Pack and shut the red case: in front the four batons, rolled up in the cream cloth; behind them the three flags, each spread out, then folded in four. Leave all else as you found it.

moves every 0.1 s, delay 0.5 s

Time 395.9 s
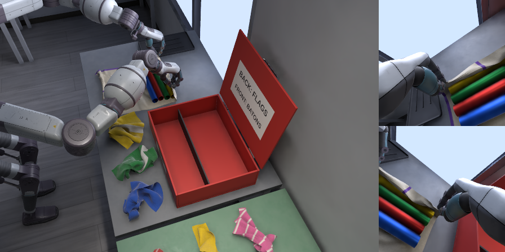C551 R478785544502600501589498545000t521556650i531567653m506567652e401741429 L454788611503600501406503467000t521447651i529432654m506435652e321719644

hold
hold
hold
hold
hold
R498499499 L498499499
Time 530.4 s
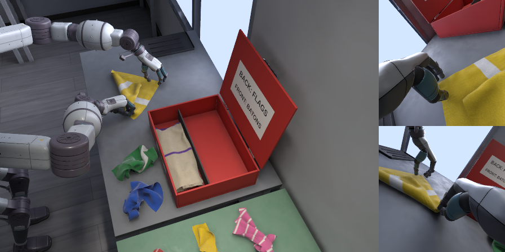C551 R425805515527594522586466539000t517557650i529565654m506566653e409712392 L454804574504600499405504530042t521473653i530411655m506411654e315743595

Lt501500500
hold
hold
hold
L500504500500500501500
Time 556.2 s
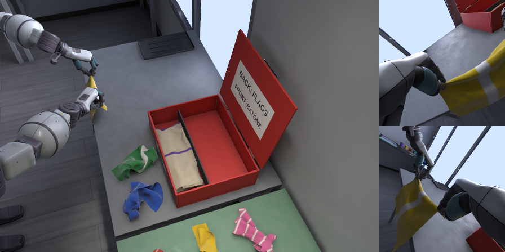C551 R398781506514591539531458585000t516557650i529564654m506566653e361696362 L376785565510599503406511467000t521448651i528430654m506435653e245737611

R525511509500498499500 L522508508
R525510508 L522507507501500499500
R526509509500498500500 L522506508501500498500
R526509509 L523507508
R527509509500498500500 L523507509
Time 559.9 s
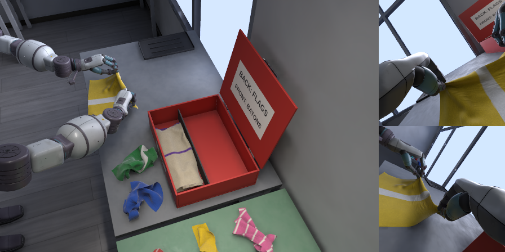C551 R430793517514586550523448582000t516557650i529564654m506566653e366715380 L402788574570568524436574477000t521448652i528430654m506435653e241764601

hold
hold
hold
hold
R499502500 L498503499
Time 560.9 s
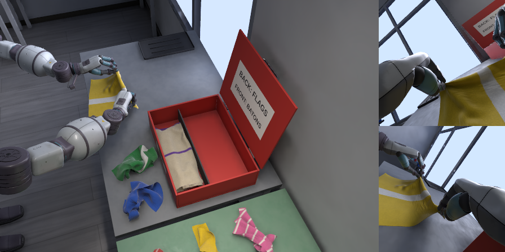C551 R430793518515585551523447582000t516557650i529564654m506566653e365716380 L402788574574561527442579480000t521448652i528430654m506435653e239767599

R497506498 L492507498
R496505498 L492508498
R496505498 L492508498
R496506499 L492507497
R496506498 L492507498e494499502
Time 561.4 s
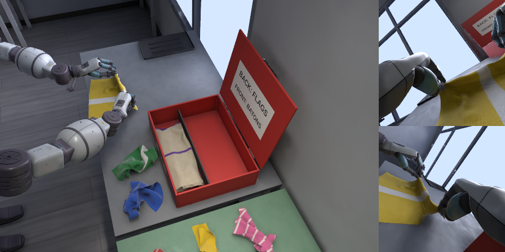C551 R429796517514585551523447582000t516557650i529564654m506566653e365719379 L399792573574561526442579480000t521448652i528430654m506435653e237769599

R496506499 L492508497
R498505499501500500500 L495509499
R499506500502500500500 L497510498
R501507499503500499500 L499510500
R501507500503499499500 L499510499
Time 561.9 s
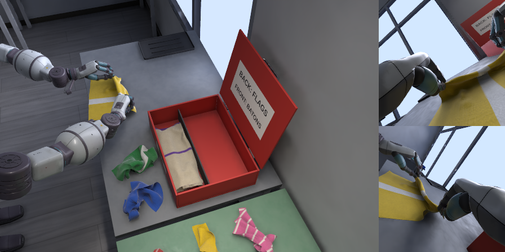C551 R427799516515585551523447582000t516557650i529564654m506566653e364722378 L395796572574561526442579480000t521448652i528430654m506435653e234770599

R501508500503500499500 L499509500
R502506501 L499509499
R501505500502500500500 L499506500
hold
hold
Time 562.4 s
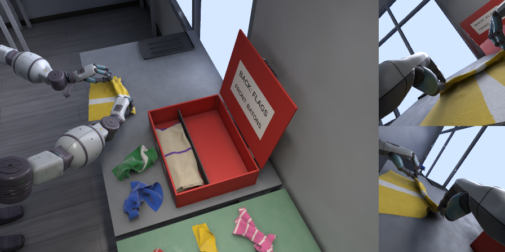C551 R426802516515583553523445580000t516557650i529564654m506566653e363728376 L393801572574561526442579480000t521448652i528430654m506435653e232772598

L500500500
hold
hold
hold
L500501501
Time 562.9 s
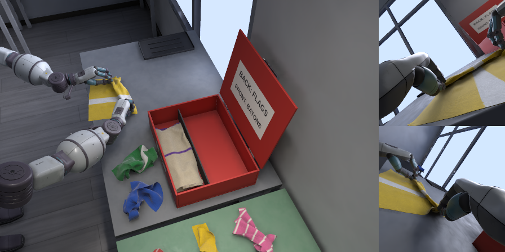C551 R427804516515582555522442579000t516557650i529564654m506566653e362732376 L393804571574561526442579480000t521448652i528430654m506435653e232773597

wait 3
R502500500 L504500501500500499500
R504500501501500500500 L508500502
R506500502 L511500503500500498500
R506501501501500499500 L511499503501500498500e508501497
R506500501502500499500 L510500503501500498500
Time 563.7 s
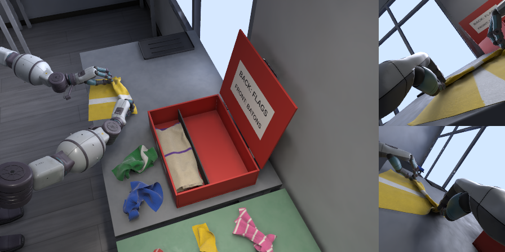C551 R427804516515582555522442579000t516557650i529564654m506566653e362732376 L393804572574561526442579480000t521448652i528430654m506435653e232773597

R505501500 L509499503501500498500
R506500501502500500500 L509501503501500498500
R506500501 L510500503501500498500
R505501501501500499500 L510500503500500498500
R505501501501500499500 L509499503500500498500
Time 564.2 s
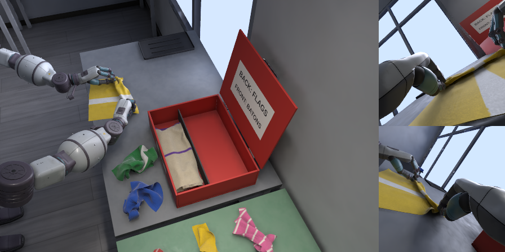C551 R429804517516581557522441578000t516557650i529564654m506566653e362733377 L397803573576559527444581481000t521448652i528430654m506435653e235774595

R504500500 L506500502
R502499500501500500500
hold
hold
hold
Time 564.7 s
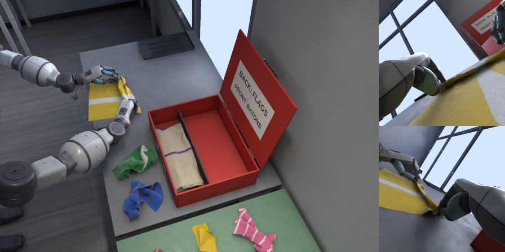C551 R432804517517579559521439576000t516557650i529564654m506566653e362735379 L402803575578556527447583481000t521448652i528430654m506435653e239776593

R503500501 L503498501
R505501502 L506497502
R507501503 L508496502
R508501502 L508497502
R508500502 L507497503e507497501
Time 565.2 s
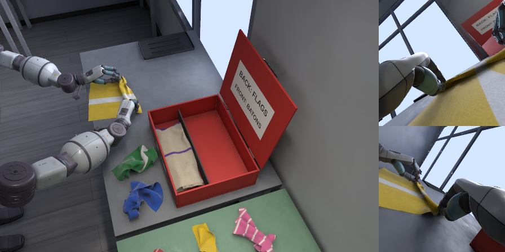C551 R432804517517579559521438576000t516557650i529564654m506566653e362736379 L403803575578556527447583481000t521448652i528430654m506435653e239777593

R507500501 L507497503
R507501501 L504500502
R507501502 L503502501
R507501502 L501504500
R506501502 L501503500
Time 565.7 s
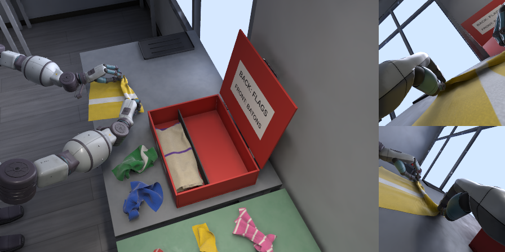C551 R436804518517579559521438576000t516557650i529564654m506566653e362736382 L406802576578556527447583481000t521448652i528430654m506435653e242776592

R505500501
hold
L500500500
hold
hold
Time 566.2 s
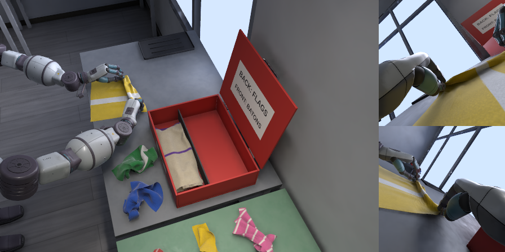C551 R439805519517579559521438576000t516557650i529564654m506566653e363736385 L408803576578556527447583481000t521448652i528430654m506435653e243776592

Rt508518492i500485493m500494497 L501500500t504478491i501517493m500504498
Rt506503498i501498498m500502499 Lt502494497i501506497m500496500
Rt505485502i501513501m500509500 L501500500t501511501i501493500m500487502
Rt505479503i500516501m500513501 Lt500518502i500488501m500485502
Rt506477504i500516501 Lt500520502i500487501m500488501
Rt501489502i500507500m500506501 Lt500510501i500493500m500495500
Ri500502500 Li500498500
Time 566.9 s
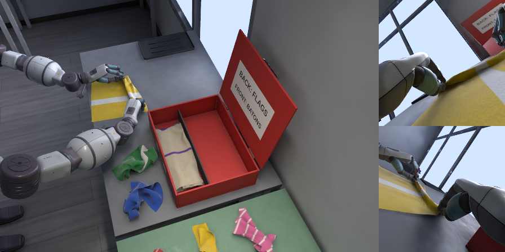C551 R440805519517579559521438576000t517557650i530564654m505567653e363736386 L408803576578556527447583481000t521448652i530431654m506433653e243777592

Rt500496501i500499500
Li500501500
Rt500495501 L501501501t499502500
hold
Rt500494501 L502501501t499502501
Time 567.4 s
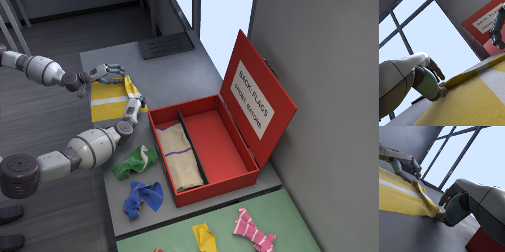C551 R440804519517579559521438576022t522538653i530581655m506580654e363735386 L408803576578556527447583481026t522465653i530418655m506418654e243777592

hold
L502501500
R496498494500503500500t500494501 L499494500t500503501
R487490484502509499500 L494483501500500501500
R478483477503514498500t500494501 L487474501500500502500t500502500e490482516
R470478477503516497500t499500500 L479473498499500503500t500499499e485479519
R466477481503516497500t500503499e465554453 L474479496499500503500e481481518
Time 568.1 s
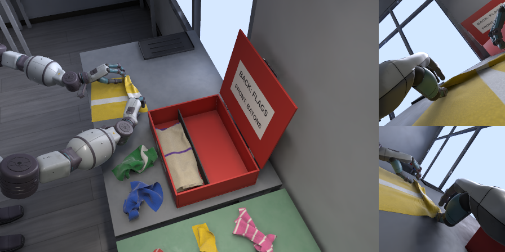C551 R440804519517579559521438576023t522537653i530580655m506580654e363735386 L408803577578556527447583481025t521464653i530419655m506418654e244777591

R464481485503516497500t500504499e461560464 L471485496499500503500e478484516
R464484488504516497500e459561476 L471488497499500503500e478485514
R463486490504517497500 L470491495499500503500e477486513
R461489491504517497500 L469493494499500503500e477487511
R459491493504517497500 L468495493499500503500e477487510
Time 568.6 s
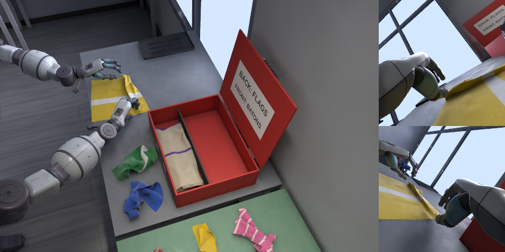C551 R429797510531576556535435568027t521533654i530580655m506580654e353750363 L401793576576559527444581480026t521466653i530419654m506418654e238770598

R459494494503516497500e457554508 L469496493499500502500e478487510
R458497495503516497500e457552513 L469499492499500503500
R458500496503517497500e458548517 L469501492499500503500
R458500497503517497500 L469500492499500503500
R466501499503514498500 L475501493
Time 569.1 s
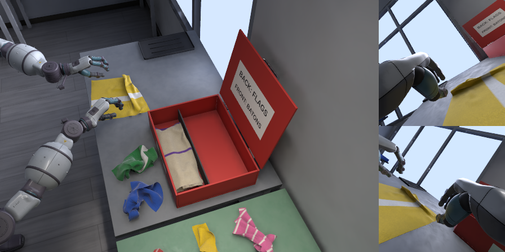C551 R411790505549572549549430552025t521535653i530580655m506580654e333777356 L385789573573563526440578479026t521465653i530419654m506418654e226763604

R481502500 L487502496
hold
L502501501500500501500
hold
hold
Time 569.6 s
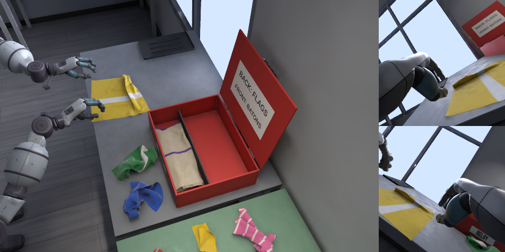C551 R391788502564567538558426534025t521535653i530580655m506580654e314799363 L370789569571566525437575478026t521465653i530419654m506418654e216757608

hold
hold
R498503502500501499500t500498500i500502500m500502500 L499503500499500501500t500504500i500496500m500497500
R495505504500503499500i500503500m500503500 L498505500499500503500t500502500i500498500m500498500
R492506505501503499500t500496500i500504500m500504500 L496506501499500503500t500505500i500495500m500495500
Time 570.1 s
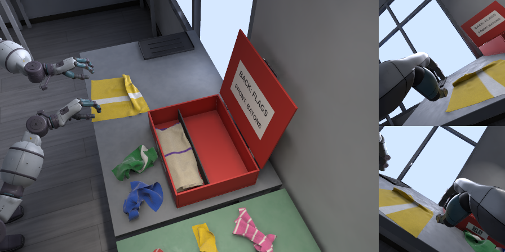C551 R390789502565567536558426533025t521535653i530580655m506580654e312800364 L369789569570567525437574478026t521465653i530419654m506418654e216757608

R493505505501503499500t500498500i500502500m500502500 L496505501499500503500t500502500i500498500m500498500
R493506505500503499500t500496500i500504500m500504500 L496506501499500503500t500505500i500496500m500496500
R493506506500504499500t500498500i500502500m500502500 L497506501t501501500i500499500m500499500
R494506505500504499500t500495500i500504500m500505500e493507510 L497506501499500502500t501504500i500496500m500496500
R493506505501503499500t500498500i500501500m500502500 L496507501499500502500t500501500i500498500m500499500
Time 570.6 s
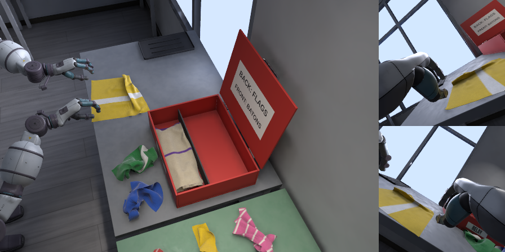C551 R389790503566566535558425531030t521533653i530583655m506583654e309803366 L369790569568569524435572477032t521468653i530416655m506415654e215756608

R494506505500503499500t500496500i500504500m500504500 L496506501499500502500t500505500i500495500m500496500
R493507505500503500500t500498500i500502500m500501500 L496507500t500502500i500499500m500499500
R493505505500503499500t500495500i500505500m500504500 L496506500500500501500t500505500i500496500m500496500
R493506505501503499500t501498500i500501500m500501500 L496506500500500501500t500502500i500499500m500498500
R493506505500503499500t501496500i500504500m500504500 L496506501500500501500t500504500i500496500m500495500
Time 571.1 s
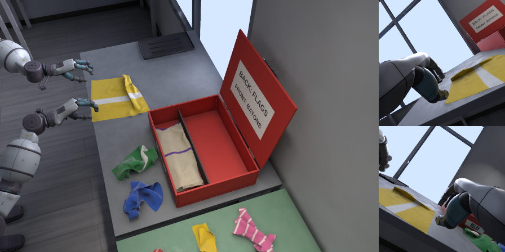C551 R385793505569564532559424527040t521528653i530588655m505588654e305807371 L367793570566572523432569476041t521473653i530411655m506411654e214755609

R493506506500503500500t500499500i500501500m500502500 L497506501499500501500t500501500i500499500m500499500
R494506505500504500500t500495500i500505500m500505500 L497506501t500504500i500496500m500496500
R494507505t500494500i500505500m500505500 L497507501500500501500t500502500i500499500m500499500
R496510503500502500500 L498511500t500505500i500496500m500496500e500500500
R498514501 L500515500t500501500i500499500m500499500
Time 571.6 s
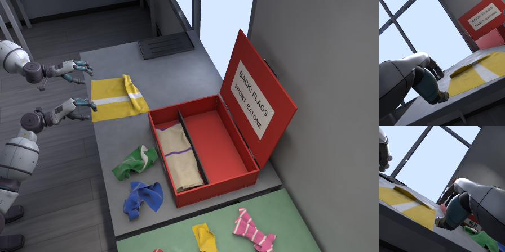C551 R382796508572564529559423524048t521524653i530592655m505592654e300811376 L364797570564573523431568476050t521477653i530407655m506407654e213755609

R500517500e497502498 L501517500t500504500i500496500m500496500
R500518500e498502497 L501518500t500501500i500499500m500499500
R500517500500500501500e497501498 L501518501t500504500i500496500m500496500
R499517500e495501498 L501517501t500501500i500499500m500499500
R499517500 L500517500t500504500i500496500m500496500
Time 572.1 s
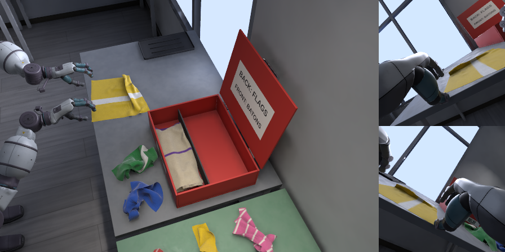C551 R379800510573563526560423521060t521518653i530598655m505598654e296813380 L363801570563574523430567476059t521482653i530403655m506402655e212756609

R500516500 L501517500t501507500i500493500m500494500
R500512500499500501500 L501512499t501510500i500490500m500491500
R500508500 L500507500t500511500i500489500m500489500
R500504500 L500504500t500509500i500491500m500491500
R500504500 L500504501500500501500t500506500m500494500
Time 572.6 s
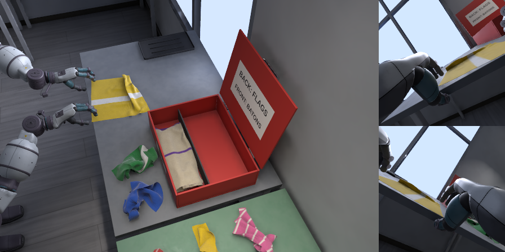C551 R379809510572564526561423521060t521517653i530598655m505598654e294814379 L364810571563574523430567476065t521485653i530399655m506399655e213760606

R500504500 L500504500
R500504500 L500503500t500501500
R500504500 L500503499
R500504500 L500503500
L500503500
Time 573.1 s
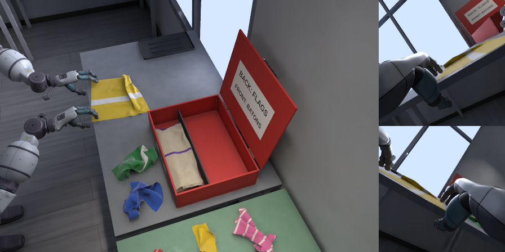C551 R379813509572565525561424522060t521517653i530598655m505598654e293815379 L364814570563574522430567476093t521499653i530385655m505385655e213762605

hold
hold
hold
R500501500 L500501500
R500502500
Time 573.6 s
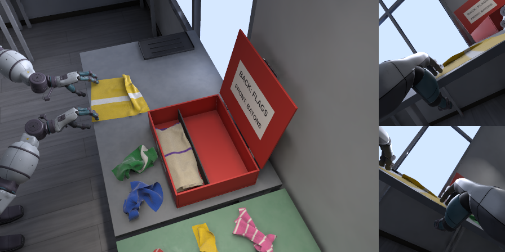C551 R379815509572565525561424522060t521517653i530598655m505598654e292815379 L364816570563575522429566476095t521500653i530384655m505384655e213763605

L500501500
L500501500
hold
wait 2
R500501500 L500501500
R500502500
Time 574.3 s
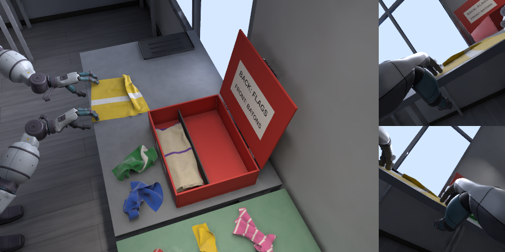C551 R379816509572565525561424522060t521517653i530598655m505598654e292815379 L364816570563575522429566476095t521500653i530384655m505384655e213763605

L500501500
L500501500
hold
Li499501500m501501500
hold
hold
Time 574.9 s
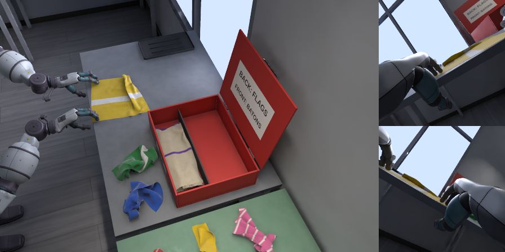C551 R379816509572565525561424522060t521517653i530598655m505598654e292815379 L364817570563575522429567476095t521500653i530384655m505384655e213764605

R500501500
R500502500 Li500501500m500501500
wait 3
R500501500m501500500 L500501500
R500502500t500501500i500499500m501499500 L500502500t500498500i500503500m500502500
L499501500t500496500m500501500
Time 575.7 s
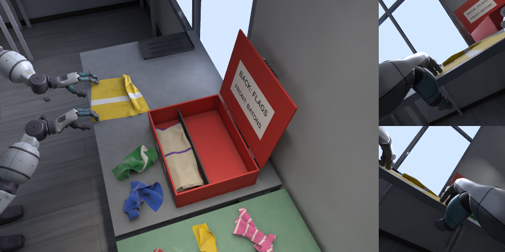C551 R379816509572565525561424522061t521517653i530598655m505599654e292815379 L364817570563575523430567476095t521500653i529384654m506384654e213764605

R500501500t500502500i500498500m500498500 L498501500t500490501i500506501m500503500
R499501500t500503500m500499500 L497500499500500500500t500497500i500504500
Rt500508500i500494500m500497500 L497500499500500499500t500497500m500501500
R499500500t500501500i500497500 L497500499t500489500i500510501m500504500
R499500500500500500500t500505500i500495500e503499498 L497500499t500499500i500503500m500503500
Rt500498500i500498500m500499500 L497499499500500500500t500501500i500506500m500505500
R500501499i500499500 L497500499500500499500t500502500i500499500m500505500
R499500499t500504500i500495500m500497500 L497499499t500499500
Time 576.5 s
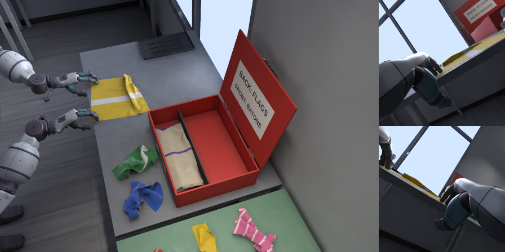C551 R379817509572565525561424522059t521520653i530598655m506599655e292815379 L363817570563574523430567476087t521493653i529386654m506386654e212764605

Rt500500501i500498500m500498500 L497499499t500497500i500499500m500505500
R499500500m500499500 L497498500500500499500t500497500e499496502
Rt500505499i500494499m500497499 L497499500t500497500m500505500
R499500500500500500500t500501500i500498500m500498500 L497499500501500499500t500497500m500505500
Rt500501500i500496500m500495500 L497499499501500499500t500497500m499505500
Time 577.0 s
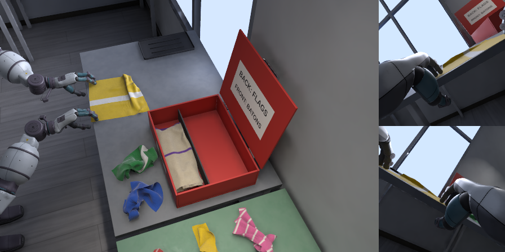C551 R378816509572565525561424521055t521522653i530597655m506597655e292815378 L362816570564573523431568476081t521491654i529389655m506390654e211764605

R499500499t500504500i500496500m500498500 L497499499t500497500m499505500
Rt500501500i500498500 L497500499500500499500t500497500m500505500
R499500499500500500500i500496500m500496500 L497500499500500498500t500497500m500505500
Rt500504499i500495499m500497499 L497500498m500505500
R499500500t499500500i500497500m500499500 L497499498501500498500t500497500m500505500
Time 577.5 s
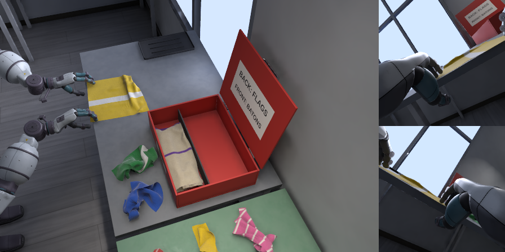C551 R378816509572564525561424521049t521525653i530595655m506595655e292815378 L360815569566572523432570476074t521486654i529389654m506396655e210763605

R499500500t500501500i500496500m500496500 L497499499m500506500
R499500500500500500500t500502500i500496500m500498500 L497500499501500498500t500497500m500506500
Rt501510498i500491498m500496499 L498499499m500506499
R499500499t500501500i500496499m500497499 L497500499500500498500t500497499m500506499
R499500499500500500500t500500501i500496499m500499500 L497500499500500498500t500496499m500501499
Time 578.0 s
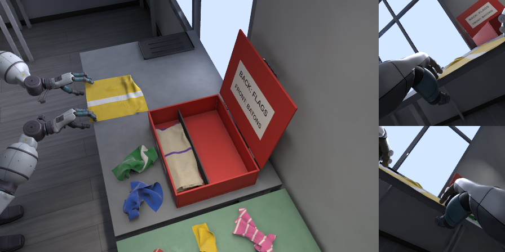C551 R377815509572564525560423521043t522529653i530592655m506592654e292815378 L359815569567570524434571477067t522483654i529389654m506401655e208763605

Rt500505499i499493499m500497499 L497500499501500498500t500497500m500499500
Rt500499500i500498500m500498500 L497499499501500497500t500497500
R500500500t500499500i499500500m499500500 L497499500501500497500t500494500
R499500499500500500500t500503499i500497499m500499500 L497500500501500497500t500498500
Rt500498500i500497500m500498500 Lt500498500
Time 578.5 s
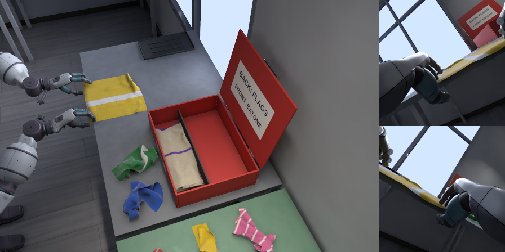C551 R377815509573564525560423521036t522533653i530589654m506589654e291815377 L357814568570567525436574478060t522478653i529389654m506407654e207764605

Rt500501500i500498500m500499500 L500500499t500499500
Rt500507499i500494499m500497499
Rt501516497i500490498m500495499
Rt500495501i500500501m500500501 Lt499499500
Ri500500501m500500501
